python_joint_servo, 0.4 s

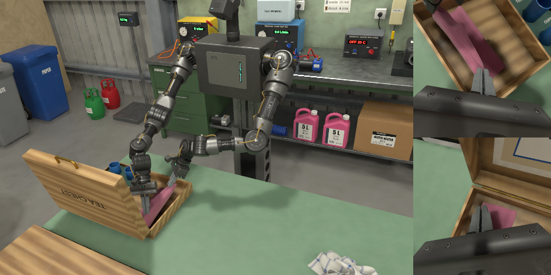R joints 51 1 -26 36 -38 -39 22, 750 -74 90, 46 35 -82, 59 -80 0, 2. L joints 46 3 -66 78 -45 -52 76, 557 -91 92, 43 -37 -83, -65 -76 0, 2. Torso joints 884. Base. Camera 1475 805 1102, -69 -50 -52, -53 84 -9
right.servo_j([0.895, 0.012, -0.449, 0.623, -0.655, -0.684, 0.384])
right.gripper.move(0.002)
left.servo_j([0.804, 0.053, -1.159, 1.356, -0.789, -0.901, 1.330])
left.gripper.move(0.002)
torso.move(0.884)
base.move(0.000, 0.000, 0.000)

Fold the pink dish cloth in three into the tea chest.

right.servo_j([0.857, 0.038, -0.459, 0.593, -0.543, -0.630, 0.373])
left.servo_j([0.814, -0.051, -1.237, 1.153, -0.660, -0.822, 1.228])
left.gripper.move(0.004)
